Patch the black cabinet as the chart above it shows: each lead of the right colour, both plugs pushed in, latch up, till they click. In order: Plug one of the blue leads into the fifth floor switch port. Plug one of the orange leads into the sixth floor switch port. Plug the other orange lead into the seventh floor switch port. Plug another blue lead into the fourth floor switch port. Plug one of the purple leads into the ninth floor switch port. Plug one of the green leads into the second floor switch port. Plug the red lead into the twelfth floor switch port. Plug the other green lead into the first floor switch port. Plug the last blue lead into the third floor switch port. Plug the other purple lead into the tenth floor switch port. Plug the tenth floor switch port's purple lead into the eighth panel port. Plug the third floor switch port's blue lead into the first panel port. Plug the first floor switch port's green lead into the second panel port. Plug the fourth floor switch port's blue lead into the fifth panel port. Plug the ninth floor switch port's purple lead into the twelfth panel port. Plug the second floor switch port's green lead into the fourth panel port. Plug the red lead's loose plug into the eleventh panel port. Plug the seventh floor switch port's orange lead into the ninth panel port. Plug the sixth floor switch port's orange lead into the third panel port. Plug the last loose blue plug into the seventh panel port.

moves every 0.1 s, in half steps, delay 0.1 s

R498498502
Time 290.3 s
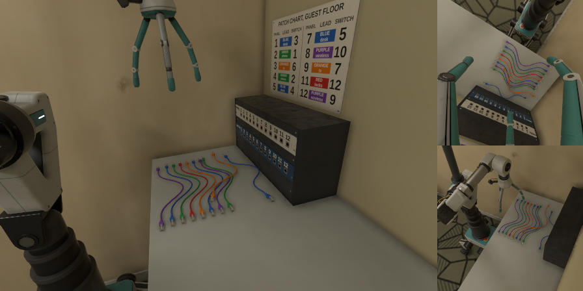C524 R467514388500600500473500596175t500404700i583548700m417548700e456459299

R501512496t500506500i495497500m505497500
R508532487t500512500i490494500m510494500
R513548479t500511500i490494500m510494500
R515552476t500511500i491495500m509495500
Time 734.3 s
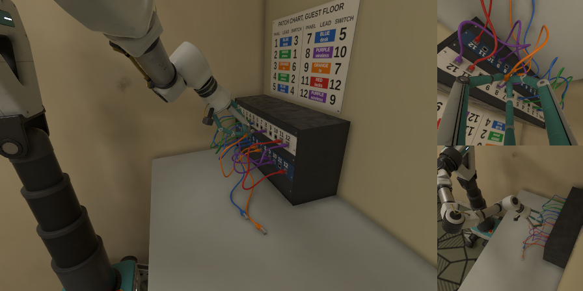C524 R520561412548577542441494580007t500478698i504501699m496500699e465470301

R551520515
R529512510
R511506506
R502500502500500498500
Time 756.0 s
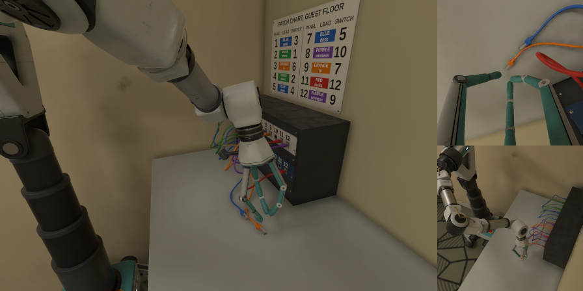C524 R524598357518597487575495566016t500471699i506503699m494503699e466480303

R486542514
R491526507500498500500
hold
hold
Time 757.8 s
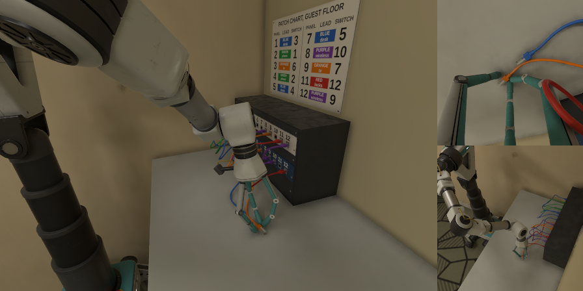C524 R522608360518598488572495569015t500472700i505503700m494503700e466486305

Rt500506499i494497499m506497499
Rt500501500
Rt500506498i491496496m510496496
Rt500512497i484492493m517492492
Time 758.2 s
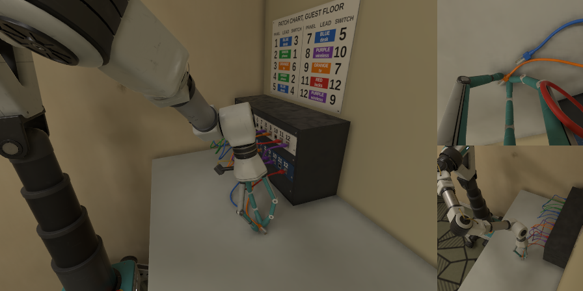C524 R522608360518598489572495569009t500477700i504501700m495501701e466486305

Rt500516495i479489490m522490489
hold
hold
hold
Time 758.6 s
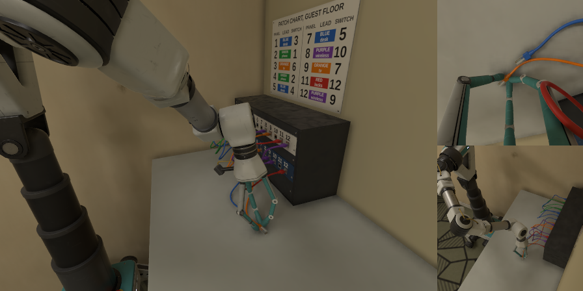C524 R522608360518598489572495569006t500479699i504501700m496500700e466486305

R498496500e502494502
R496488499
R496468501
R489448505500504498500t500509498i485492493m515493493
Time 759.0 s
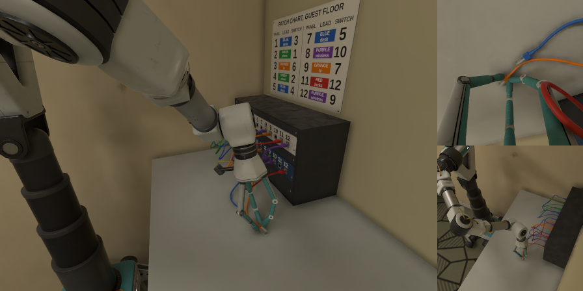C524 R522608360518598489572495569006t500479699i504501700m496500700e466485305

R468432512497512492500
R441428519492524485500
R420426528488530480500e502474498
R410428537486532480500t500510497i484492493m516492493
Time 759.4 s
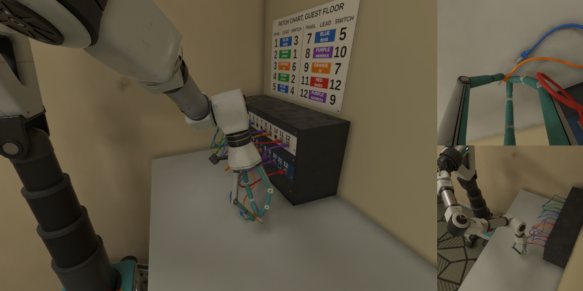C524 R517597361522596485577492563007t500479699i504501700m496500700e465480301

R409432549486522482500t500512497i482490492m518491492
R409440561488508484500t500513496i480489490m520490490
R412448573489490489500t500514496m521490490
R413454581489476492500t500509497i485492493m515493493e521486557
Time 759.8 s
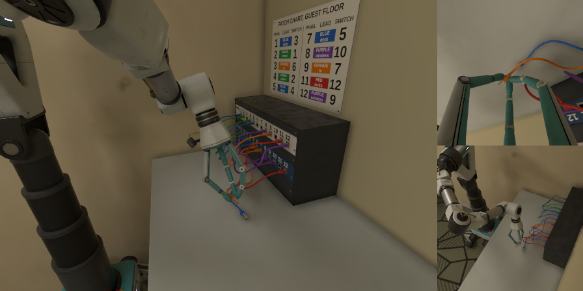C524 R504587367529593476583488555007t500479699i504501700m496500700e467477305

R416458586491468495500e521486567
R420460588491464495500e521482571
R428462587493460495500
R438460587493456495500
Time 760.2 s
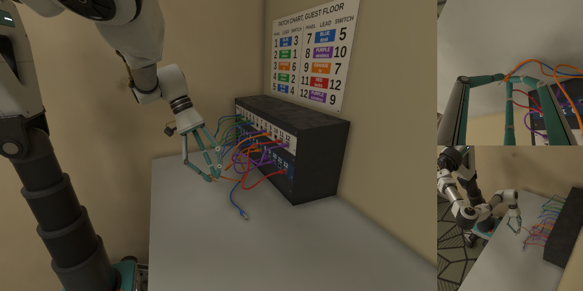C524 R489579383538589477570488570007t500479698i504501700m496500700e471474320

R451460582495454495500
R462460578495454495500
R468460574497454496500e506470543
R472460573497454496500
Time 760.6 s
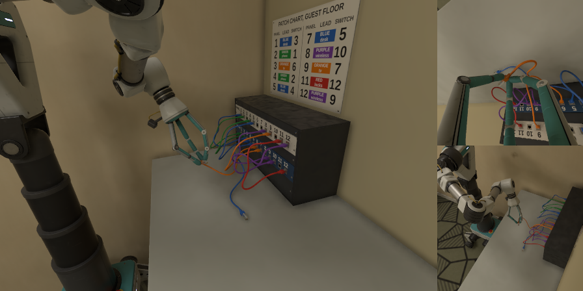C524 R481572397546587485549489587007t500479698i504501700m496500700e473471330

R474460573497454494500
R476462574497454494500
R480462574497454494500
R484464577499454494500
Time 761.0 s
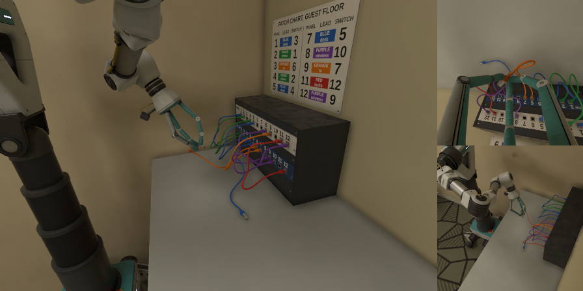C524 R477565410552585497523489597007t500479698i504501700m496500700e473466337

R489468581499454492500e498472532
R497472584499454492500
R503474587499454490500
R507476588499454492500
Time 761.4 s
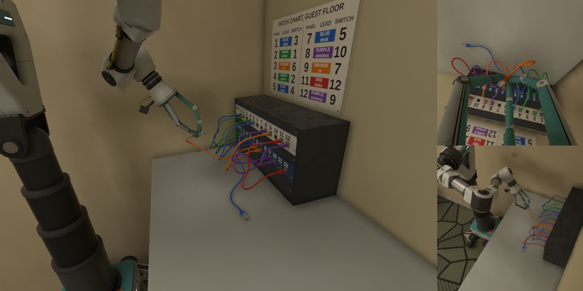C524 R476561423554583509499490599007t500479698i504501700m496500700e473463342

R512478590501454492500
R520482591501454492500e498484514
R538488592503454494500e496486512
R557494590503456496500
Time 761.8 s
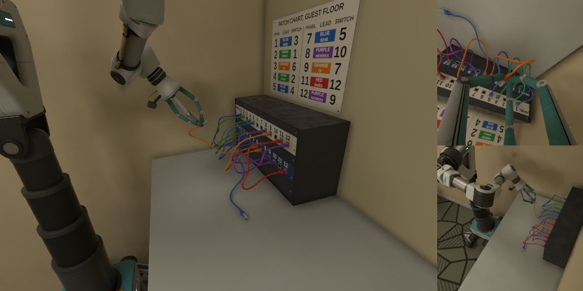C524 R478557439554581523472491596007t500479698i504501700m496500700e472460347

R580500581502462498500
R594506569500466498500t500511497i483491492m517492492
R604512554500472498500t500513497i481490491m519491491
R608516540502476498500t500514496i479489490m521490490e502512500
